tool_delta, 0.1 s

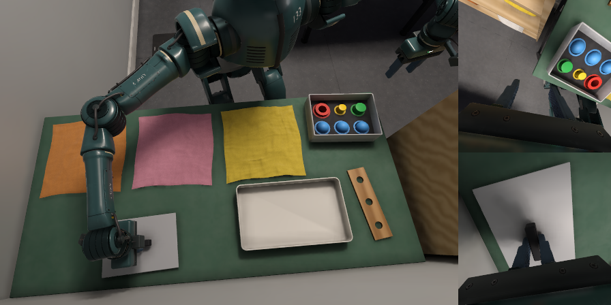R -276 772 0, 1 100 -1, -13 1 99, 18. L 518 644 502, 0 100 -1, -96 0 -27, 60. Base. Camera 798, -1 94 34, 100 1 0

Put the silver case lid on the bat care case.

R500501490500500500492 B500500500
